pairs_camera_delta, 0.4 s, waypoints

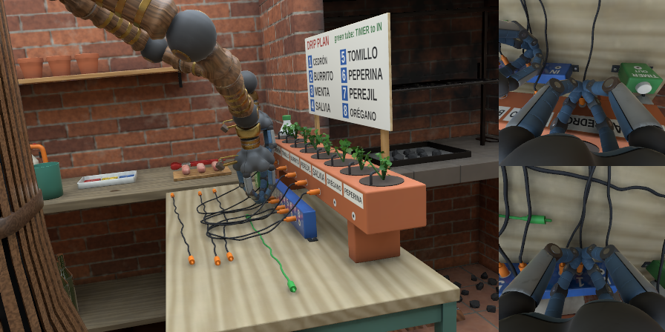R 34 104 1448, 16 92 36, 43 -39 81, 2, tips 0 -10 176, 9 0 176, 0 11 176, -10 -2 176. L 51 -17 1578, 23 97 8, -78 13 61, 4, tips 0 13 178, 9 2 176, 2 -11 177, -10 3 176. Base. Camera 434, -9 -98 -20

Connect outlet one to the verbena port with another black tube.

R: position x=+9 y=-2 z=+1 rotation rx=+0.8 ry=+1.9 rz=-2.3 grip=-2 thumb thumb_x=+0 thumb_y=+23 thumb_z=-16 index index_x=-32 index_y=+0 index_z=-26 middle middle_x=+0 middle_y=-34 middle_z=-27 ring ring_x=+34 ring_y=+2 ring_z=-27 | L: position x=+6 y=-1 z=+2 rotation rx=+0.6 ry=+0.1 rz=-2.9 grip=-4 thumb thumb_x=+0 thumb_y=-23 thumb_z=-16 index index_x=-30 index_y=-2 index_z=-23 middle middle_x=-2 middle_y=+32 middle_z=-24 ring ring_x=+30 ring_y=-3 ring_z=-23
